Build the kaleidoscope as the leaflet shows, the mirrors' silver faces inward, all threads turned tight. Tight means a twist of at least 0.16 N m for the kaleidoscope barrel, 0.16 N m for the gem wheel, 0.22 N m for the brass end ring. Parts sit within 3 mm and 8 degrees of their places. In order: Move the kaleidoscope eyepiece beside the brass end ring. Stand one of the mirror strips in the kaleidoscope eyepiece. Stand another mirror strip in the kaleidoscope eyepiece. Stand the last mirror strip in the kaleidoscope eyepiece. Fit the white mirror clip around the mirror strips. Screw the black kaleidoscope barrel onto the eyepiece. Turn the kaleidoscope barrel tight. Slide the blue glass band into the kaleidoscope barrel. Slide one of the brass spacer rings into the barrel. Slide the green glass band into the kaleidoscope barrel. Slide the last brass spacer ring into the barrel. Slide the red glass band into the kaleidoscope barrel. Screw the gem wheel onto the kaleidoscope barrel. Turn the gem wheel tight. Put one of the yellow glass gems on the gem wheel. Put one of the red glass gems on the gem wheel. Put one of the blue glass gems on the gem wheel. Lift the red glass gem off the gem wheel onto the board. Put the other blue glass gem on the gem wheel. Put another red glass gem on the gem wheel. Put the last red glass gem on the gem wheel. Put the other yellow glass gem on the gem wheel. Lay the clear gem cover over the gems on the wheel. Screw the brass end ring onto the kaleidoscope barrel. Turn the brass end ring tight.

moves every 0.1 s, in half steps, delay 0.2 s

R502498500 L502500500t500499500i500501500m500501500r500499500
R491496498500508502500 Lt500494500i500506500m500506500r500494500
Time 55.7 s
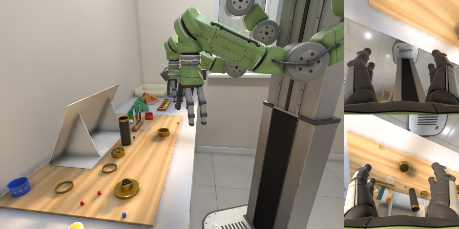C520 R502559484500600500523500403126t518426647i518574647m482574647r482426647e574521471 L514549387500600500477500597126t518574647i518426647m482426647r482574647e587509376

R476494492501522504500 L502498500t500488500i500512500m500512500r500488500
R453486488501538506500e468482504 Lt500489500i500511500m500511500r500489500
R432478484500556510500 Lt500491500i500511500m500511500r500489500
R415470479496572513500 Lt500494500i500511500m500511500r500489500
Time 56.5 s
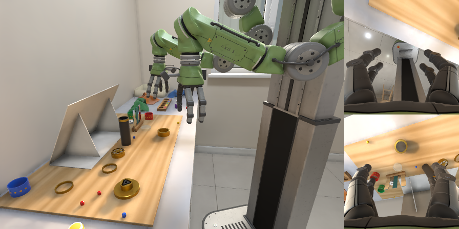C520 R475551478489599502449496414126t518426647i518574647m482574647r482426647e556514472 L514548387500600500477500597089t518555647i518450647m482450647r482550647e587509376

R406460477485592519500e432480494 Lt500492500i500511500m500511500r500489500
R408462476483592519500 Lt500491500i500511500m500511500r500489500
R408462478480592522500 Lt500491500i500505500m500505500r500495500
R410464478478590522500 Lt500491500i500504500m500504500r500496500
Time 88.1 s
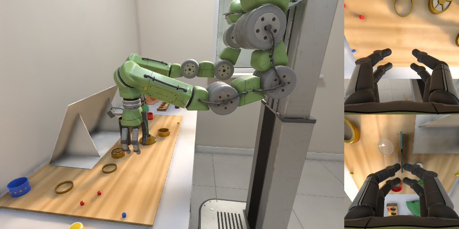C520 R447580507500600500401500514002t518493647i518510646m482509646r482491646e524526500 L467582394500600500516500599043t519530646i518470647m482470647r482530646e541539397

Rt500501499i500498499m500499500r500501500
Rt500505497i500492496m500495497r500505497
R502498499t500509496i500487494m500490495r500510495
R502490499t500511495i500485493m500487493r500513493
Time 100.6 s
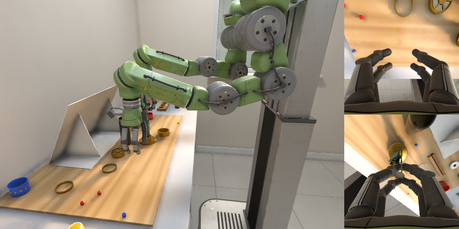C520 R468570463499600500431499572000t518493646i518507646m482506645r482494645e542522484 L467583394500600500516500599043t519530646i518470647m482470647r482530646e541539397

hold
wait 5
R505502497
R506506494
R505504497
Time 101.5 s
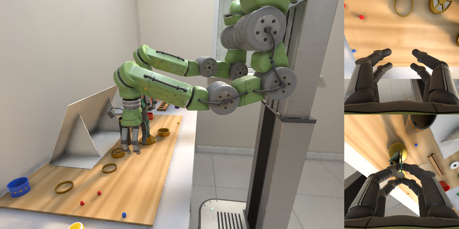C520 R468570463499600500431499572000t518493646i518507646m482506645r482494645e542522484 L467583394500600500516500599043t519530646i518470647m482470647r482530646e542539397

Re497508499
R503500501
hold
R503500501
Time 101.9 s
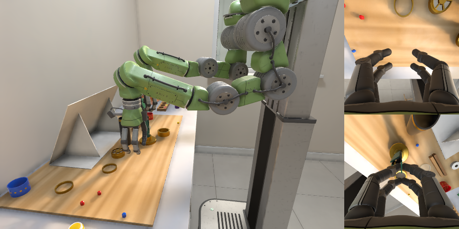C520 R469571462499600501431499572000t518493646i518507646m482506645r482494645e542524484 L467583394500600500516500599043t519530646i518470647m482470647r482530646e541539397

R503502501
R503504501
R501504502
R501508502
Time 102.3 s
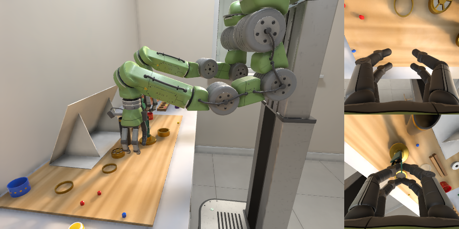C520 R469572462499600500431499572000t518493646i518507646m482506645r482494645e542524484 L467583394500600500516500599043t519530646i518470647m482470647r482530646e541539397

R503510501
R503512501
R503510501
hold
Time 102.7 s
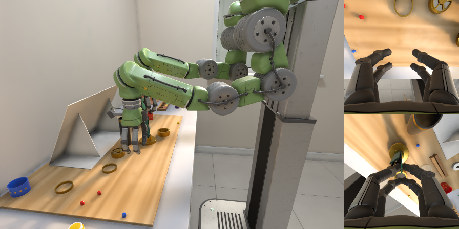C520 R469574462499600500431499572000t518493646i518507646m482506645r482494645e542525484 L467583394500600500516500599043t519530646i518470647m482470647r482530646e541539397

R503500501
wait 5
Rt500505498i500493497m500494498r500506498
R501496502t500499500i500499500m500499500r500501500
Ri500501500m500501500r500499500
R503498501t500499500i500501500m500501500r500499500
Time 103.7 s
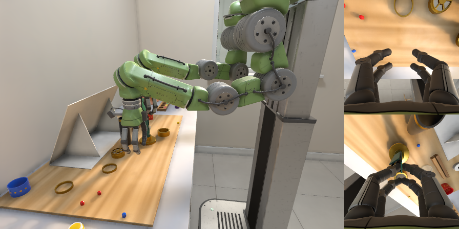C520 R469575462499600500431499572000t518492646i518508647m482506646r482494646e542526484 L467583394500600500516500599043t519530646i518470647m482470647r482530646e541539397

Rt500499499i500502499m500502499r500498499
R503496501t500501499i500499499m500499499r500501499e497506499
R503484501t500495500i500505500m500505500r500495500e494506499 Le497500499
R500474504500498500500t500489501i500511501m500512501r500488501e492502498 Le498496501
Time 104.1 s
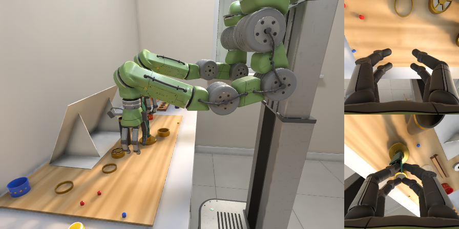C520 R469575462499600500431499572002t518491646i518509646m482508645r482492645e542526484 L467583394500600500516500599043t519530646i518470647m482470647r482530646e541539397

R491472515499484503500t500484500i500516500m500517501r500483501
R480480532500468504500t500483500i500518500m500520501r500480501
R465490550503450508500t500486500i500515500m500516501r500484501
R456500565504432510500
